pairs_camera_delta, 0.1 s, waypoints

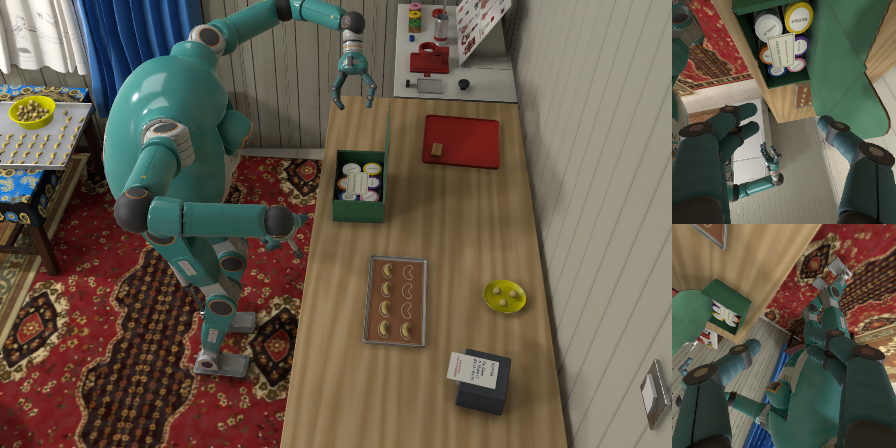R -123 22 1827, 1 11 99, -82 57 -6, 52, tips 0 -35 146, 12 34 147, -12 34 147. L 51 -352 2164, 0 100 0, 96 0 -29, 66, tips 0 47 145, 12 -37 146, -12 -36 146. Base. Camera 1573, 0 -70 -71

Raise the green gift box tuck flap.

R: position x=-1 y=+1 z=-1 rotation rx=-0.1 ry=-0.4 rz=-0.6 grip=+1 thumb thumb_x=+0 thumb_y=+0 thumb_z=+0 index index_x=+0 index_y=+1 index_z=+0 middle middle_x=+0 middle_y=+1 middle_z=+0 | L: position x=+40 y=-43 z=+42 rotation rx=-14.8 ry=-13.1 rz=-4.0 grip=-23 thumb thumb_x=+0 thumb_y=-13 thumb_z=+0 index index_x=+0 index_y=+12 index_z=+0 middle middle_x=+0 middle_y=+12 middle_z=+0 | base forward=+0 left=+0 turn_left=+0.0
